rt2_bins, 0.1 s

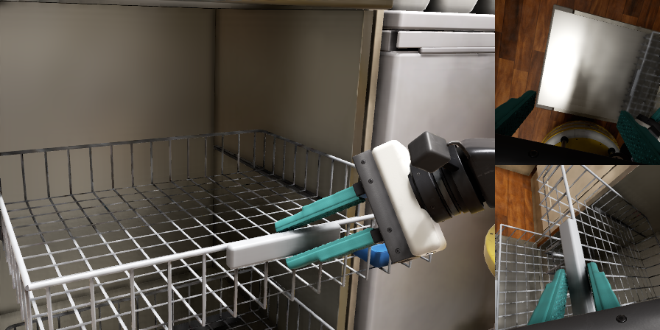R 645 -138 397, 58 -64 -51, 0 -62 78, 29. L 665 169 633, 0 0 -100, 0 -100 0, 110. Camera 952 289 631, -48 -83 -27, -87 49 3

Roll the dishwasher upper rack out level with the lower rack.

0 128 129 128 128 128 128 255 128 128 128 128 128 128 0
